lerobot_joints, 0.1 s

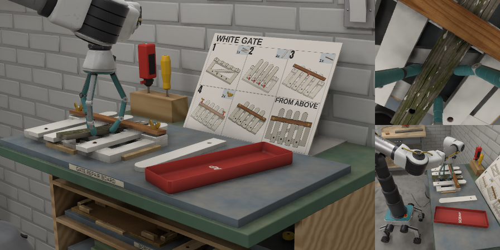R joints 65 17 -78 74 -111 91 -44, 516 23 62, -9 -1 -100, 16 -99 0, 54, tips 0 -34 201, 28 18 200, -28 18 200. Torso joints 495. Base. Camera -217 -1366 478, 57 78 -26, 80 -60 -3
{"j1.pos": 64.7, "j2.pos": 16.7, "j3.pos": -77.6, "j4.pos": 73.6, "j5.pos": -110.8, "j6.pos": 91.0, "j7.pos": -44.5, "grip.pos": 31, "thumb_x.pos": 0.0, "thumb_y.pos": -34.2, "thumb_z.pos": 200.6, "index_x.pos": 28.0, "index_y.pos": 18.0, "index_z.pos": 199.5, "middle_x.pos": -28.2, "middle_y.pos": 17.6, "middle_z.pos": 199.7, "t1.pos": 494.6, "forward.pos": 0.0, "left.pos": 0.0, "turn_left.pos": 0.0}

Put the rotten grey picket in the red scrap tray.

{"j1.pos": 64.6, "j2.pos": 17.0, "j3.pos": -77.7, "j4.pos": 74.7, "j5.pos": -110.8, "j6.pos": 91.2, "j7.pos": -43.8, "grip.pos": 23, "thumb_x.pos": 0.0, "thumb_y.pos": -11.6, "thumb_z.pos": 195.6, "index_x.pos": 20.6, "index_y.pos": 2.0, "index_z.pos": 196.1, "middle_x.pos": -21.7, "middle_y.pos": 1.2, "middle_z.pos": 196.2, "t1.pos": 494.6, "forward.pos": 0.1, "left.pos": 0.1, "turn_left.pos": 0.0}
